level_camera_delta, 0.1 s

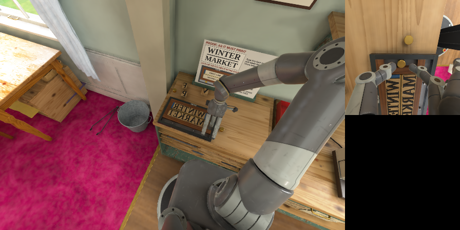R 251 804 426, 5 99 -10, -39 -7 -92, 33, tips 0 -29 176, 30 124 157, 0 27 178, -30 125 157. Base. Camera 878, 0 87 50, 100 0 0

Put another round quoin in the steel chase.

R520488485500520504501t500500500i500499501m500500500r500500500
